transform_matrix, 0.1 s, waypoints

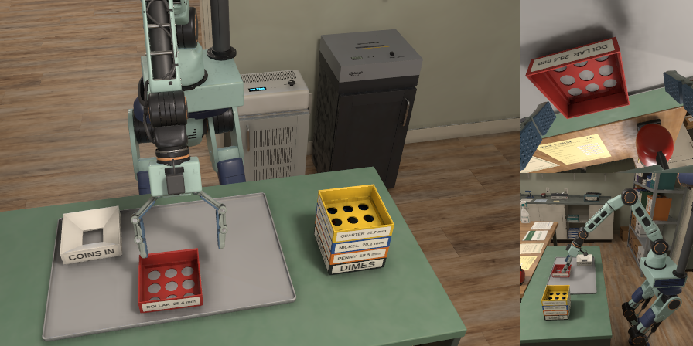R 646 -73 77, 47 -3 -88, 6 100 0, 138. Base. Camera 1360 -93 864, -75 18 -64, 23 97 1
matrix: -0.879 0.059 0.473 0.646 0.050 0.998 -0.031 -0.073 -0.474 -0.003 -0.881 0.077; gripper: 0.138
base: 0.000 0.000 0.000

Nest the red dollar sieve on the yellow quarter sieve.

matrix: -0.879 0.060 0.473 0.646 0.051 0.998 -0.032 -0.103 -0.475 -0.004 -0.880 0.064
